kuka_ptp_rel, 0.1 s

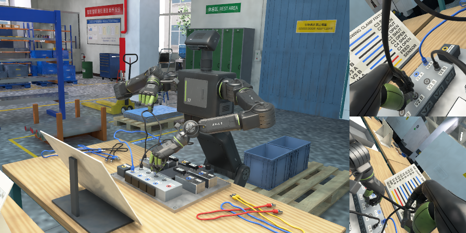R joints 80 19 -65 115 45 -80 47, 470 65 307, 29 13 -95, 73 61 31, 0, tips 17 34 107, 19 50 108, 7 45 63, -10 43 56, -22 42 51. L joints 75 57 -93 107 52 -35 45, 523 181 94, 9 -17 -98, -91 39 -15, 0, tips 16 -41 123, 25 -63 127, 6 -50 122, -10 -43 56, -22 -41 51. Torso joints 452. Base. Camera 1358 1113 612, -69 -69 -23, -71 70 3

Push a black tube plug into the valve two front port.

L: PTP_REL {A1 0.15, A2 0.00, A3 0.04, A4 0.08, A5 0.16, A6 -0.16, A7 -0.04}
L: GRIP(0.0)
